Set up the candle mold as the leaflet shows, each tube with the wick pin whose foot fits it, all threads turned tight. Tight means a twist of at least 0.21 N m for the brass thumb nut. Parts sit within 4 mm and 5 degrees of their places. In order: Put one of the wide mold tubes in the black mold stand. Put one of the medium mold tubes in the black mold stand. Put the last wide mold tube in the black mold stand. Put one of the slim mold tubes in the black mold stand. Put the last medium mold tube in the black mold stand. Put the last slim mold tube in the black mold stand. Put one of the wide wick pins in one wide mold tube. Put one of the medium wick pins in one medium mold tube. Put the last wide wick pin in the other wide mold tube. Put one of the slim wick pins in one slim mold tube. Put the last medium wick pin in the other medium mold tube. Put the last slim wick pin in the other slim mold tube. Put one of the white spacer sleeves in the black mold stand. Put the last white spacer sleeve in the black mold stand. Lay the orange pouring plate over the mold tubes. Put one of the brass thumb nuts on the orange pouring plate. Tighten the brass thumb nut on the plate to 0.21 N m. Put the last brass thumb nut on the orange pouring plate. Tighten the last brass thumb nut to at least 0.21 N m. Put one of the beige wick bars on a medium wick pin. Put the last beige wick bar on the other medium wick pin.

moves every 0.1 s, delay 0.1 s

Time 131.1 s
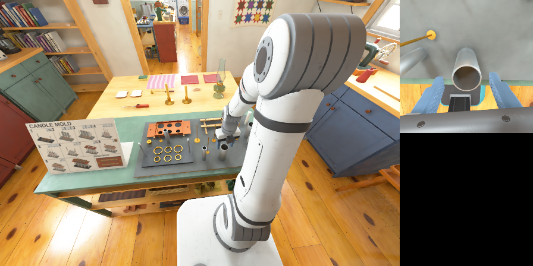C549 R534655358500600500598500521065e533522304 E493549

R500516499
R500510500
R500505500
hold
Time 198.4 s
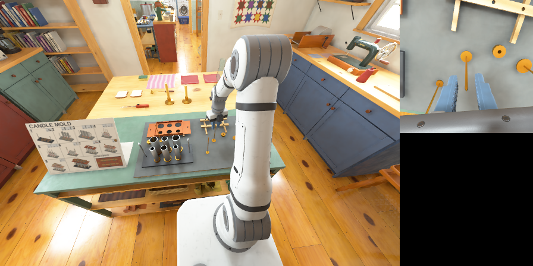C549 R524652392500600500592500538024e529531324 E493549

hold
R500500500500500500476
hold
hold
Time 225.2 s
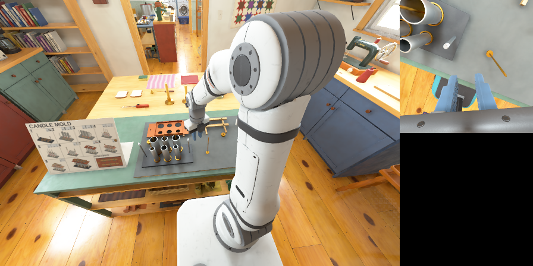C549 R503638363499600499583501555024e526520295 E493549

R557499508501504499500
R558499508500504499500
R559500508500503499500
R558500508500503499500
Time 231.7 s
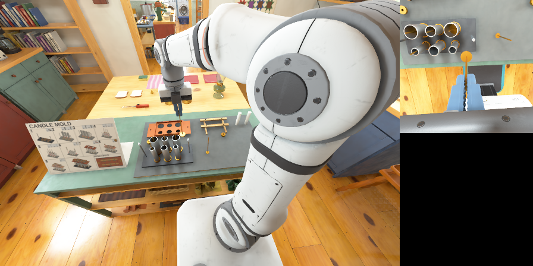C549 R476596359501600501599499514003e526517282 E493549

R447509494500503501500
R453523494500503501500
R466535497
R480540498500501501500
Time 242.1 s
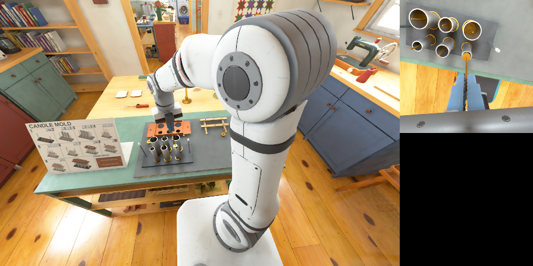C549 R468619357500600500592500538003e518519291 E493549

R500519500
R500524500
R500527500
R501527500
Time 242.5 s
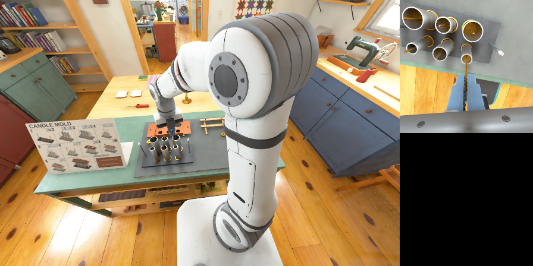C549 R468627357500600500592500538003e515520294 E493549

R500526500
R500526499
R500527499
R500526500
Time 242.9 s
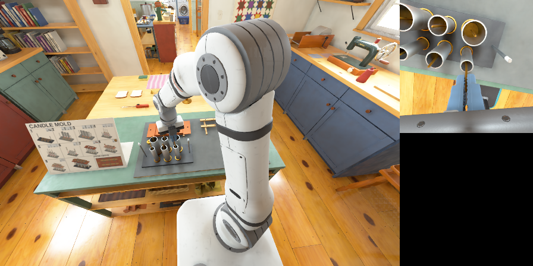C549 R468640357500600500592500538003e511523300 E493549

R500521500
R500515500
R500510500
R500507500
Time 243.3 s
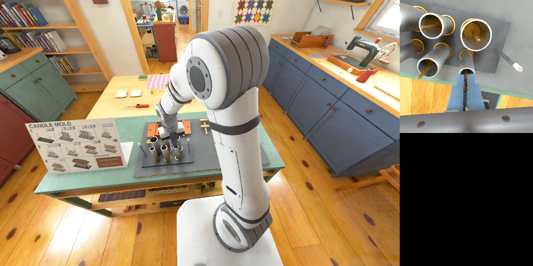C549 R468648357500600500592500538003e508525304 E493549

R500504500
hold
hold
hold
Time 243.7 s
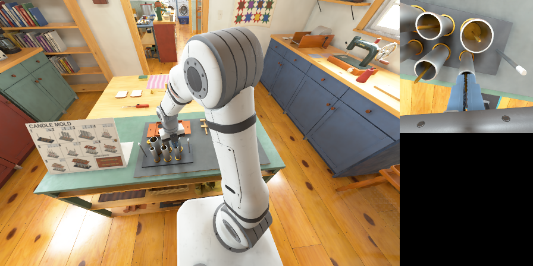C549 R468649357500600500592500538003e507525304 E493549

R500500500500500500511
hold
hold
hold
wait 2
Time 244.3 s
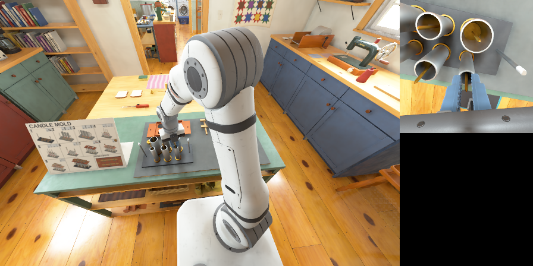C549 R468649357500600500592500538014e507525304 E493549

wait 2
R501491500
R501481500
R505468503
R511463508
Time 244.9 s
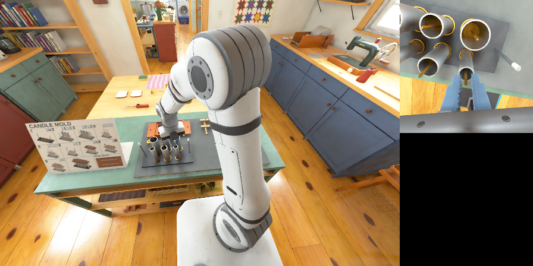C549 R468644357500600500592500538014e509524302 E493549

R524473518
R537488527500500500528
R544499533
R546503534
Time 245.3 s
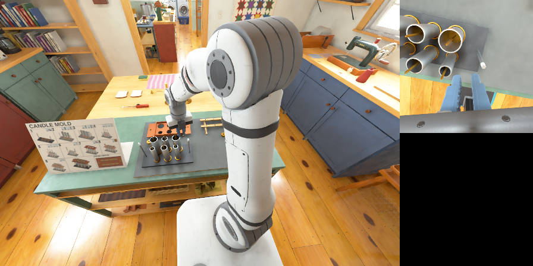C549 R482635367499600500592501538016e517522300 E493549

R546504533500501499500
R546504533
R546504533
R546505533
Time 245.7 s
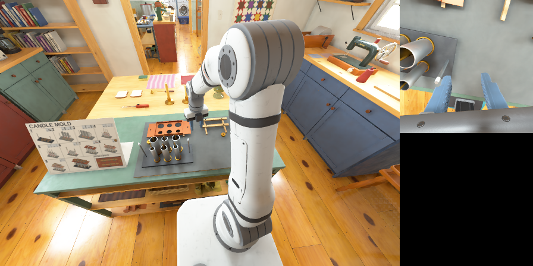C549 R498637379500600500593500538042e520523306 E493549

R545505533
R545504534
R545504534
R546505533
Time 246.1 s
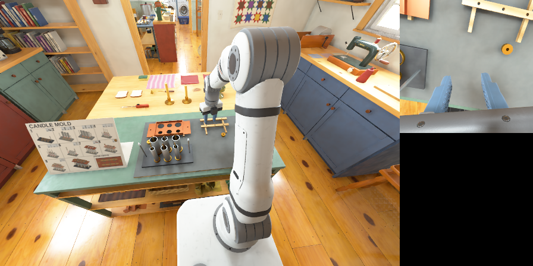C549 R517638393500600500593500538042e526527315 E493549

R546505533500501500500
R545504533
R545504533
R545504533
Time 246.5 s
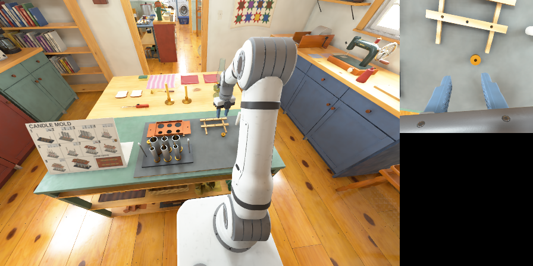C549 R536640407499600500593501537042e533533326 E493549

R546504533
R546504533501501499500
R545504533
R543506532
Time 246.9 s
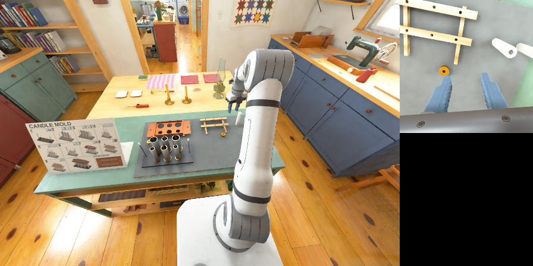C549 R555642420500600500593501536042e541541336 E493549

R537513527
R529521521
R516522512
R506518505
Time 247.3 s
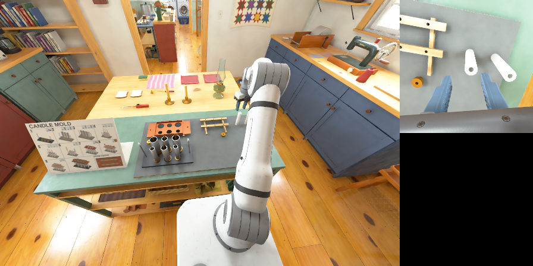C549 R570649431500600500593500536042e550554347 E493549

R501510501
hold
hold
hold
hold
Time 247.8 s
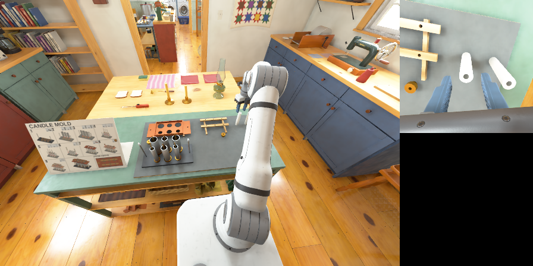C549 R570652431500600500593500536042e550555349 E493549

hold
R500509499
R499518499
R499523499
R500521500
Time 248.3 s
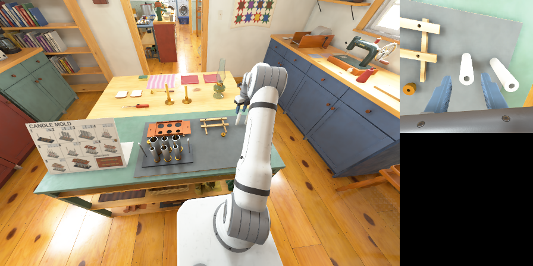C549 R570655431500600500593500536042e551556349 E493549

R500516500
R500510500
R500505500
hold
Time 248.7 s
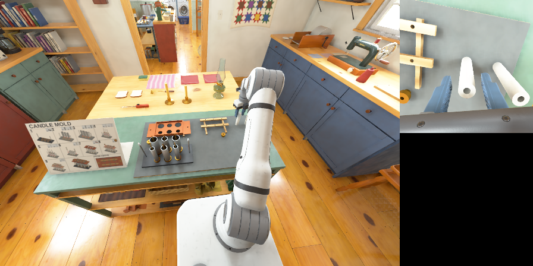C549 R570662431500600500593500536042e551559351 E493549

hold
R500500499500500500469
hold
hold
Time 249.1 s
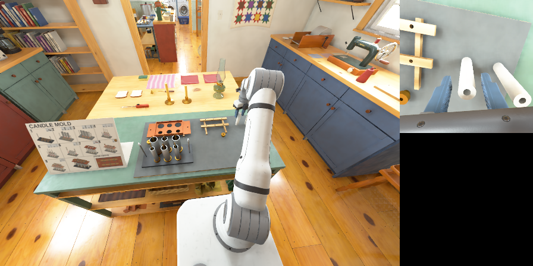C549 R570663431500600500593500536041e551560352 E493549

R500499500
hold
hold
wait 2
R500490500
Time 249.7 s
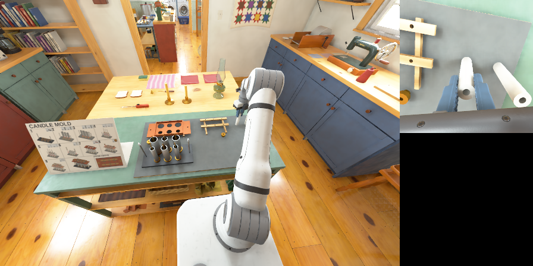C549 R570663431500600500593500536021e551559351 E493549

R499479499
R496466498
R490457495
R481453491
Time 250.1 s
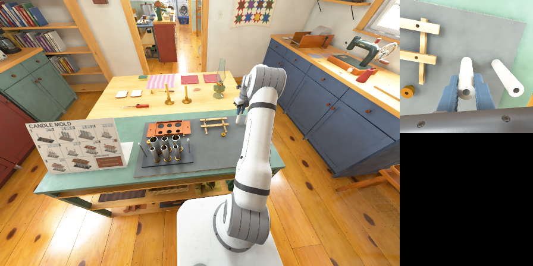C549 R569653431500600501593500536021e549553347 E493549

R472455486
R463463482
R456472479
R452480477
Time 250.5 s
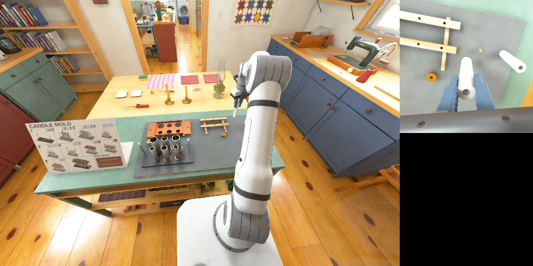C549 R556636425500600501593500536021e541542337 E493549

R450485476
R449489476
R449489476
R449489476
